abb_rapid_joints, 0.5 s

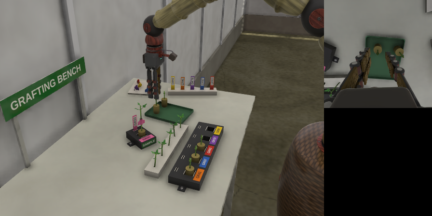R joints -1 41 18 63 0 58 -17, 770 9 106, -1 0 -100, 30 -95 -1, 37. Torso joints 247. Base. Camera -3 902 669, 56 -68 -48, -77 -63 -1
MoveAbsJ [-0.5,41.4,18.0,62.7,0.3,58.1,-17.0], vmax, fine, tool0;
g_MoveTo 37.4;
Set_torso [247.3];
Set_base [0.0,0.0,0.0];

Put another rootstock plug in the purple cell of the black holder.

MoveAbsJ [-0.6,41.6,18.5,62.9,0.2,56.6,-16.8], vmax, fine, tool0;
